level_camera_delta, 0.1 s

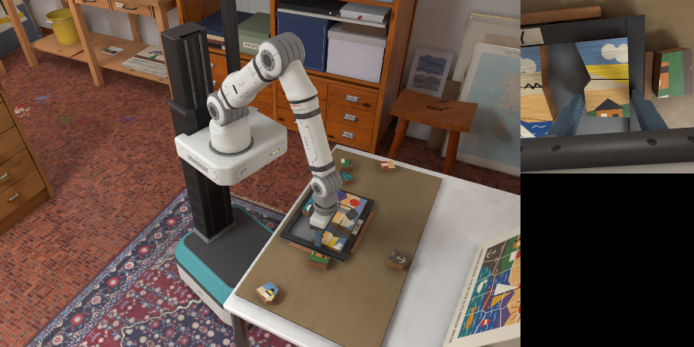R 154 1033 902, 1 100 0, -50 1 -87, 61. Base. Camera 1078, -3 65 76, 100 4 0

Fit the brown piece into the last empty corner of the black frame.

R500493500500500500507 B500500500
